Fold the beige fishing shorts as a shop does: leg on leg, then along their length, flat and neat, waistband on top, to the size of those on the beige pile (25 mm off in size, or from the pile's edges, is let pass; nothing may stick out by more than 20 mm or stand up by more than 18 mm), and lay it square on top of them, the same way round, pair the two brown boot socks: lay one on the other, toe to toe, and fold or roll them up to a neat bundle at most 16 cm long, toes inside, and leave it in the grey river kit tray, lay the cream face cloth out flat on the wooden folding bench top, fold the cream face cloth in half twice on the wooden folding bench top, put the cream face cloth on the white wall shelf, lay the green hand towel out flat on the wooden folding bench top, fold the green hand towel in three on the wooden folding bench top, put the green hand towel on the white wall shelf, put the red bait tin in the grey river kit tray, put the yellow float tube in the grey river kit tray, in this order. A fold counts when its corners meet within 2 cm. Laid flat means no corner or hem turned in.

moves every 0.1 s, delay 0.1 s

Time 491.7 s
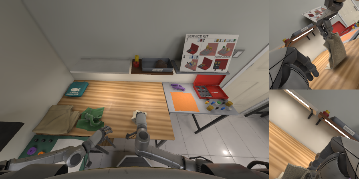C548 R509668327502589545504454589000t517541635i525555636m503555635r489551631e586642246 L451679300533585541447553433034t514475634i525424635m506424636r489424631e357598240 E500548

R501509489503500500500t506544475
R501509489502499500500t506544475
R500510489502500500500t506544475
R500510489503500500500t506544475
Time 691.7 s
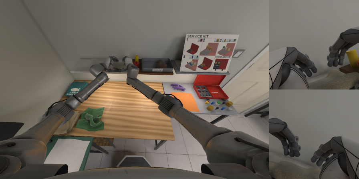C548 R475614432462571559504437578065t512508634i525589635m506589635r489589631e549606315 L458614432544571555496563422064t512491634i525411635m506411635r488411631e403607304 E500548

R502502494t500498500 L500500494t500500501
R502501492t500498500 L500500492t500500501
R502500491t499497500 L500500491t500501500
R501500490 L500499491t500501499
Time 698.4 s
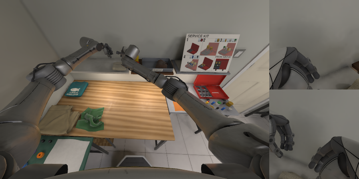C548 R473598432462585536501462592019t516534633i524568635m506570635r489571631e552585326 L446599447540590519494524403022t515469634i524430635m506430635r488428632e404565325 E500548

R500502504506501499500i501505501 L507504504503500501500t500501500
R500502504506501499500 L507504504
R500502504505501500500 L507505503502500501500
R499502504505501500500 L506504503503500501500
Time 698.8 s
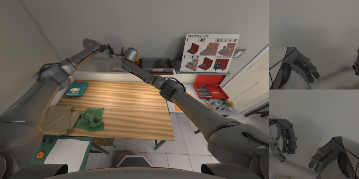C548 R473599435464583543501454589025t515530634i525571636m506571636r489571631e549587325 L448601450539589522493527404025t515470634i525429635m506429635r488428632e408566327 E500548

R499502504505501500500 L507504502503500501500
R499503503505501500500 L506505502503500501500
R500503504505501500500 L506505501503500500500
R501503504505501499500 L507505501503500500500
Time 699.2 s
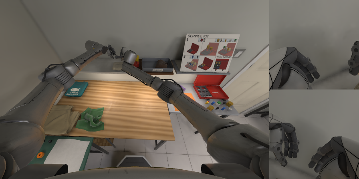C548 R472600438464580549502448586025t515530634i525571636m506571636r489571631e546588324 L450604452538589526492531405025t515470634i525429635m506429635r488428632e412568328 E500548

R500502503505501499500 L506505501503500501500
R500502503505501500500 L506505500503500501500
R500502503505501500500 L506505499
R500503503 L506506499502499501500
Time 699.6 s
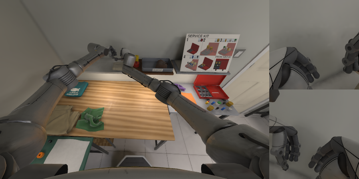C548 R471602441466576556503442581025t515530634i525571636m506571636r489571631e542589323 L453607454537588529492535407025t515470634i525429635m506429635r488428632e416570328 E500548

R500504504502500500500 L506506500
R502504505 L506507500501500500500
R502505504 L507507499
R501506503 L506507498
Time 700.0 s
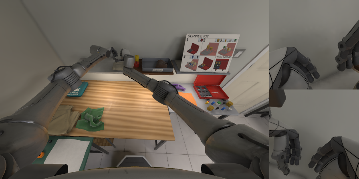C548 R471604444467575557503440580025t515530634i525571636m506571636r489571631e539588323 L454610456537588531492536407025t515470634i525429635m506429635r488428632e419571329 E500548

R501506501 L505507497
R502506500 L503507497
R502506498 L503508496
R502504497 L503507495
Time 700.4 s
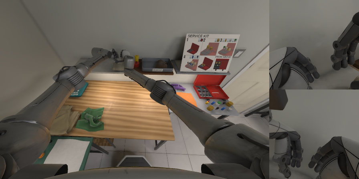C548 R471608446467575558503440580025t515530634i525571636m506571636r489571631e536587322 L456614457537588531492536407025t515470634i525429635m506429635r488428632e424571330 E500548

R503503497 L501505494
R502501497 L502503494
L502501494
hold
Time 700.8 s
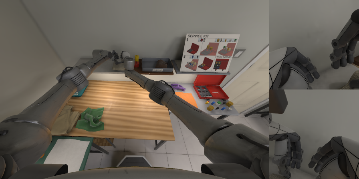C548 R471610446467575558503440580025t515530634i525571636m506571636r489571631e534587322 L456618457537588531492536407025t515470634i525429635m506429635r488428632e427572330 E500548

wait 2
L501498494
R503497496
R503496495
hold
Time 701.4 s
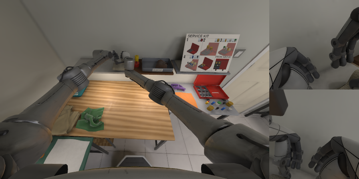C548 R471610446467575558503440580025t515530634i525571636m506571636r489571631e535587322 L456618457537588531492536407025t515470634i525429635m506429635r488428632e427572330 E500548

hold
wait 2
Lt500500501
L502499493
hold
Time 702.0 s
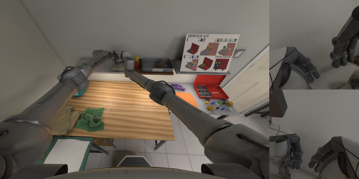C548 R471610445467575558503440580025t515530634i525571636m506571636r489571631e535588322 L456618457537588531492536407024t515470634i525429635m506429635r488428632e427572330 E500548

L502499493t500501500
L502499493
L502500494
R504498497 Lt500503500
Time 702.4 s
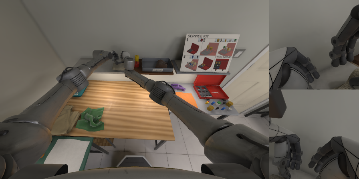C548 R471610445467575558503440580025t515530634i525571636m506571636r489571631e535588322 L456618457537588531492536407023t515468634i525429635m506429635r488428632e426572330 E500548

R506498497 L502499494
R507499498 Lt499504500
R506499498 Lt499504501
R506499497
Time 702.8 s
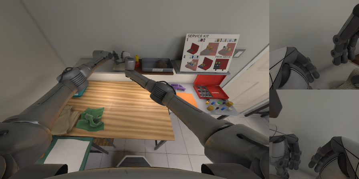C548 R472610446467575558503440580025t515530634i525571636m506571636r489571631e536588322 L456619457537588531492536407023t516468634i525429635m506429635r488428632e426573330 E500548

R507499497 Lt499504501
R507499497 Lt499505501
R506499498
R506499498
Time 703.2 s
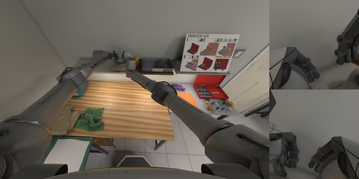C548 R474610445467575558503440580025t515530634i525571636m506571636r489571631e538589322 L456618457537588531492536407023t515468634i525429635m506429635r488428632e426573330 E500548

R506498498 Lt499505501
R507499498 Lt499506501
R506499498
hold
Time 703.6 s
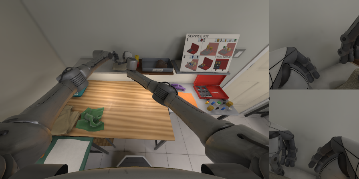C548 R476611446467575558503440580025t515530634i525571636m506571636r489571631e540590322 L456618457537588531492536407024t515469634i525429635m506429635r488428632e426572330 E500548

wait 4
Lt499506500
hold
hold
Lt499506501
hold
hold
R502499498
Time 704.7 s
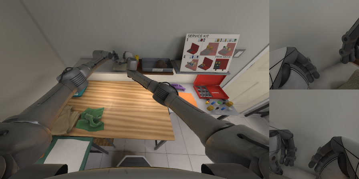C548 R476611446467575558503440580025t515530634i525571636m506571636r489571631e540590322 L456618457537588531492536407025t515471634i525429635m506429635r488428632e426572330 E500548

R503500498
R504501498
R504501498 Lt499504501
R504501498 Lt499504502
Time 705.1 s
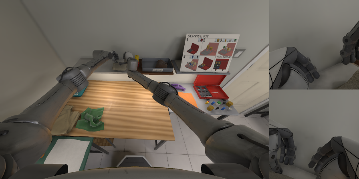C548 R477612446467575558503440580025t515530634i525571636m506571636r489571631e540590322 L456618457537588531492536407026t515471634i525429635m506429635r488428632e426572330 E500548

R504501498
R504500498
R505499498
R505498498e502496502
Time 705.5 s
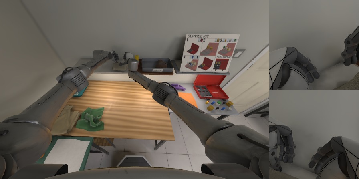C548 R478613447467575558503440580025t515530634i525571636m506571636r489571631e540590322 L456618457537588531492536407025t515470635i525429635m506429635r488428632e426572330 E500548

R505498497
R506498498 Lt499504500
R506499498
R505499498
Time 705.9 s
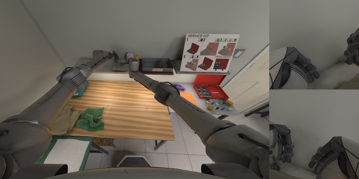C548 R479613447467575558503440580025t515530634i525571636m506571636r489571631e542590323 L456618457537588531492536407025t515470635i525429635m506429635r488428632e426572330 E500548

R505499497
R505499497
R504499498
R503498498
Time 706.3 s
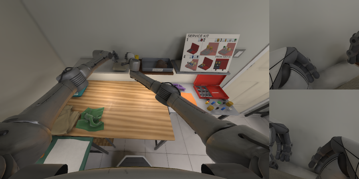C548 R481613447467575558503440580025t515530634i525571636m506571636r489571631e544591323 L456618457537588531492536407025t515470634i525429635m506429635r488428632e426572330 E500548

hold
Lt499504500
R502498498
hold
R503498498
R504498497
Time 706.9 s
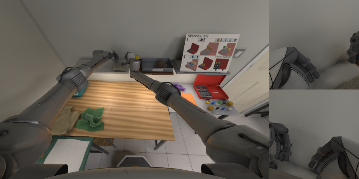C548 R481613447467575558503440580025t515530634i525571636m506571636r489571631e544591323 L456618457537588531492536407025t515470634i525429635m506429635r488428632e426572330 E500548

R505498497
R505498498
R505498498 Lt499503501
R505499498
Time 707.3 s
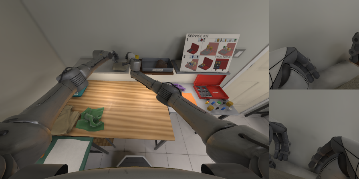C548 R482613447467575558503440580025t515530634i525571636m506571636r489571631e545591323 L456618457537588531492536407025t515470634i525429635m506429635r488428632e426572330 E500548

R505499498
R504498498
R504498498
R504499497
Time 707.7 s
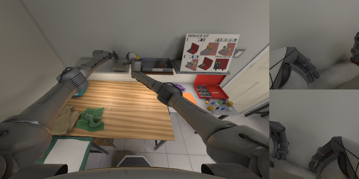C548 R484613447467575558503440580025t515530634i525571636m506571636r489571631e546592323 L456618457537588531492536407025t515470634i525429635m506429635r488428632e426572330 E500548

R505499497
R505498498
hold
hold
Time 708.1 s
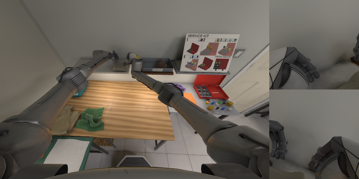C548 R485613447467575558503440580025t515530634i525571636m506571636r489571631e548592323 L456618457537588531492536407025t515470634i525429635m506429635r488428632e426572330 E500548

hold
R501496497
R501493496
R501491496
R501489496
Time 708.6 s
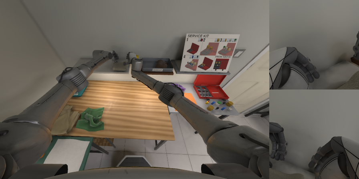C548 R485612446467575558503440580025t515530634i525571636m506571636r489571631e548592323 L456618457537588531492536407025t515470634i525429635m506429635r488428632e426572330 E500548

R500489495
R499490495
R499491496
R499492497
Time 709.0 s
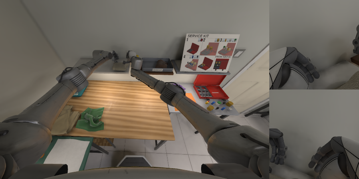C548 R484608445467575558503440580025t515530634i525571636m506571636r489571631e551592323 L456618457537588531492536407025t515470634i525429635m506429635r488428632e426572330 E500548

R498494498
R498496498
R497497498
R496498498
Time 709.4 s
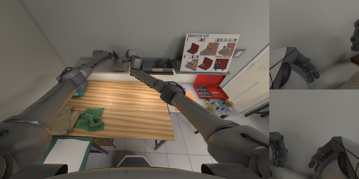C548 R483607445467575558503440580025t515530634i525571636m506571636r489571631e550591324 L456618457537588531492536407025t515470634i525429635m506429635r488428632e426572330 E500548

R493498498
R492499498
R491499498
R491499499
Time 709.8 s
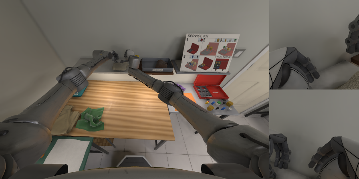C548 R480607445467575558503440580025t515530634i525571636m506571636r489571631e547590324 L456618457537588531492536407025t515470634i525429635m506429635r488428632e426572330 E500548

R491500499
R492500498
R494499498
R495499498
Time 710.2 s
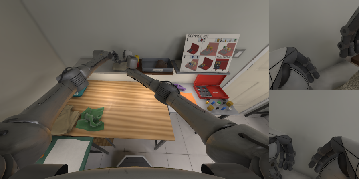C548 R476607445467575558503440580025t515530634i525571636m506571636r489571631e543589323 L456618457537588531492536407025t515470634i525429635m506429635r488428632e426572330 E500548

R497500498
R500501499
R501502499
R500503498
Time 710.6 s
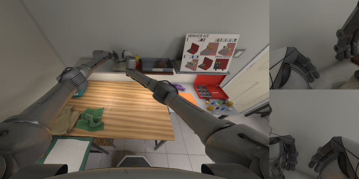C548 R474608446467575558503440580025t515530634i525571636m506571636r489571631e540588323 L456618457537588531492536407025t515470634i525429635m506429635r488428632e426572330 E500548

R501505498 Lt500503500
R501507499
R502508499
R501507499
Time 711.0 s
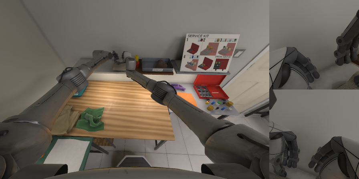C548 R473611446467575558503440580025t515530634i525571636m506571636r489571631e537588323 L456618457537588531492536407025t515470634i525429635m506429635r488428632e426572330 E500548

R501506498
R502504497
R503501497
hold
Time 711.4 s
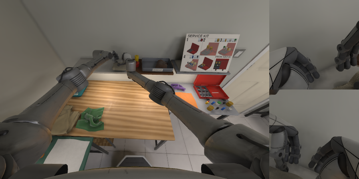C548 R473614447467575558503440580025t515530634i525571636m506571636r489571631e535588322 L456618457537588531492536407025t515470634i525429635m506429635r488428632e426572330 E500548

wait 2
Lt499503501
hold
R503498497
R503499497
R504499497
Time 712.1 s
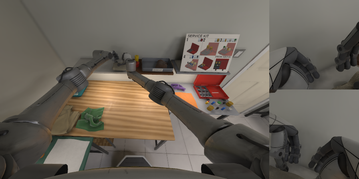C548 R473614447467575558503440580025t515530634i525571636m506571636r489571631e534587322 L456618457537588531492536407024t515470634i525429635m506429635r488428632e426572330 E500548

R505499497
R506499497
R506498497t500499500
R506498497
